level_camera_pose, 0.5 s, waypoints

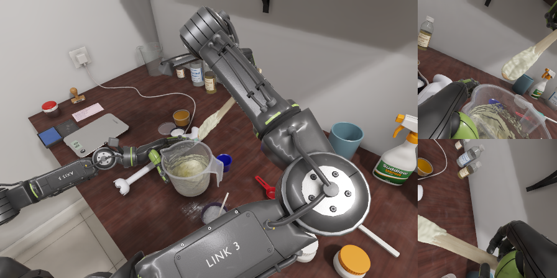R 56 335 502, 41 91 -3, 8 0 100, 8, tips 18 30 107, 18 61 108, 7 45 64, -10 43 56, -22 42 51. L -129 558 487, 84 38 -39, -46 13 -88, 96, tips 15 27 114, 21 -122 114, 4 -122 115, -12 -122 111, -29 -118 91. Camera 648, -6 69 72, 100 8 0
R514584376541591497508500600008t500500500i500500500m500500500r500500500l500500500 L468639372584538461454513412096t500500500i500500500m500500500r500500500l500500500

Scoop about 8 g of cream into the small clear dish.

R503581364552585496505501600000t500506496i501492496r500499500 Lt500501500r500499500l500501500
